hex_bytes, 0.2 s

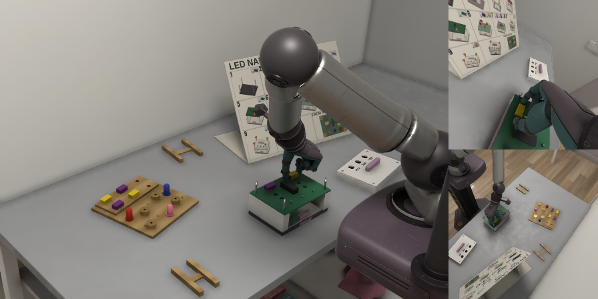R 206 801 1312, -13 98 16, 77 0 64, 21, tips 16 22 124, 15 72 126, 6 43 72, -10 40 62, -21 40 57. Base. Camera 891, 2 49 87, 100 -3 0

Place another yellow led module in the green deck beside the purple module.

800800800800800800C9A8008008008008008008017FA80D8018018107FA80180D800800800
